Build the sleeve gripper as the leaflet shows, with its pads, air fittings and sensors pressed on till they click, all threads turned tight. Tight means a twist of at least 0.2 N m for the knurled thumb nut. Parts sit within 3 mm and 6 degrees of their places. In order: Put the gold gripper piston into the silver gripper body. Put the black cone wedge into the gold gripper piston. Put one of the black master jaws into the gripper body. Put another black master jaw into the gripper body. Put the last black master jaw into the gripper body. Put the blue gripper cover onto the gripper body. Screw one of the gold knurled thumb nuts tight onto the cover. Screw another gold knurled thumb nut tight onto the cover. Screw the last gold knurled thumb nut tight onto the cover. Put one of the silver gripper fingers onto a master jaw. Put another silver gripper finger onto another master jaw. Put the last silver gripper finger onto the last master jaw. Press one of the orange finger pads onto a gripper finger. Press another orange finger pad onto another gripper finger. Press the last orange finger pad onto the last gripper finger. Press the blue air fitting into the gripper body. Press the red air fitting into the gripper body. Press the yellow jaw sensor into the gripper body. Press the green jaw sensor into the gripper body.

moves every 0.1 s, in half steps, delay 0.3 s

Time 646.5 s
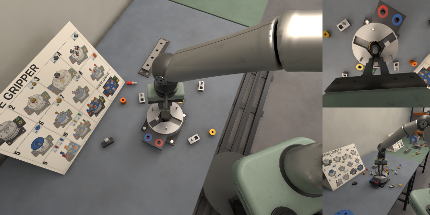C567 R503651314500600500400500493018e569538284

R410470451500478500500
R403488446500476500500
R401502445500476500500
R401512443500474500504
R401522445500474500500
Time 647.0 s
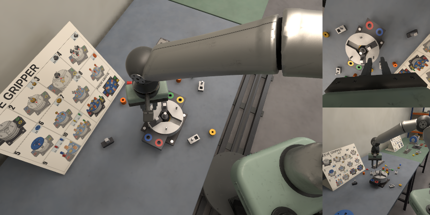C567 R488639305499600500402499480024e567539281

R404532448500476500500
R414546452500478500500
R427558459500480502500
R452556474500484502500
R478544489500490502500
